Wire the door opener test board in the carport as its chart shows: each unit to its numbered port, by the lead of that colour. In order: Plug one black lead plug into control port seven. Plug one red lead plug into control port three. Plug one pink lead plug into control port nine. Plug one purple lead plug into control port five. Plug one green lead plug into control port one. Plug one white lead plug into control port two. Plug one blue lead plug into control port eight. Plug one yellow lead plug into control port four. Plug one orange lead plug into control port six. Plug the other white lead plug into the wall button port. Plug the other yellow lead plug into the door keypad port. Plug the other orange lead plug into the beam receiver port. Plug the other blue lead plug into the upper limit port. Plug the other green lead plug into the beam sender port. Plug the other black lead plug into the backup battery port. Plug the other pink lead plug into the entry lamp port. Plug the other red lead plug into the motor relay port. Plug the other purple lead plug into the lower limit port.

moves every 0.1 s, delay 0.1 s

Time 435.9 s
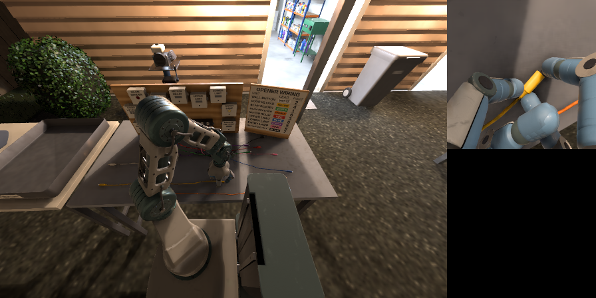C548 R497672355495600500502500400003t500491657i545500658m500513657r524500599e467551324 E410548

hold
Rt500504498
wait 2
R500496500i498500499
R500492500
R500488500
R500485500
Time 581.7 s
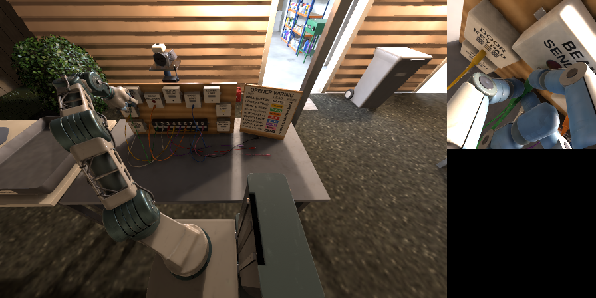C548 R377607434499575566600500502002t500491657i525500658m500512656r524500599e409563329 E410548

hold
hold
R501501504
R501500505
R501500506500499500500
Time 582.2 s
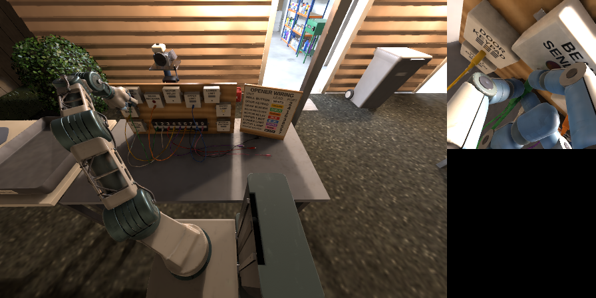C548 R377606434499575566600500502002t500491657i524500658m500512656r524500599e409563330 E410548

R501500507
R501499508500499500500
R501499509i501500500
R501499510501499500500i502500500
R502499510i503500500
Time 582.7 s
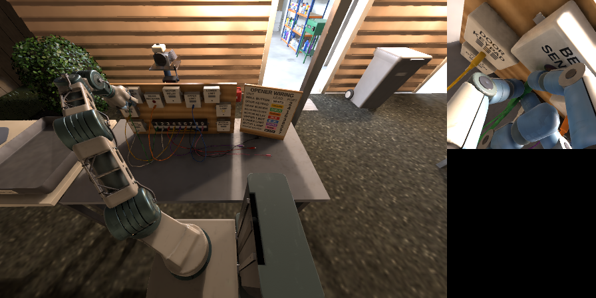C548 R377606435498576565600500504002t500491657i523500657m500512656r524500599e409564332 E410548

Ri501500500
hold
Ri499500500
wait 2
R501499505
R501500503
R501500501
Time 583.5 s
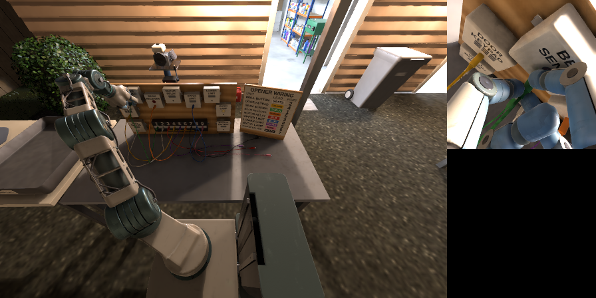C548 R377606436498576565600500504002t500491657i525500657m500512656r524500599e410564332 E410548

R501500500
R501500500
hold
hold
Rt500495500m500506500
R500499500t500491499
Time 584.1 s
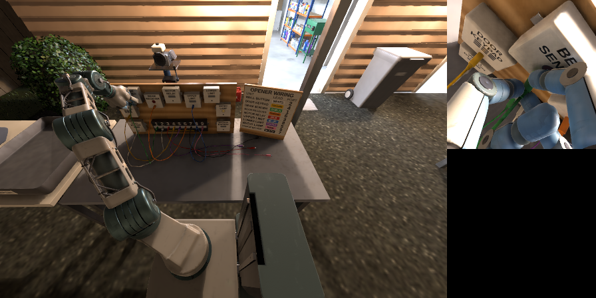C548 R377606435497575566600500504002t500491657i525500657m500512656r524500599e410563330 E410548

R501499500t500491499m500506500
R500500500t500491500m500507500
Rt500496501m500504501
Rt500499501m500501501
Rt500501501
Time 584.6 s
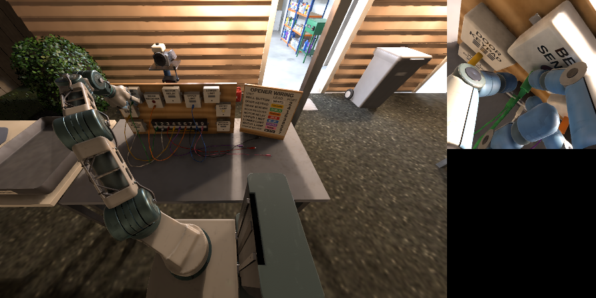C548 R377606436497575566600500504023t500479656i525500657m500521656r524500599e410563330 E410548

hold
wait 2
R500496496
R500491491
R500484481
R501480472
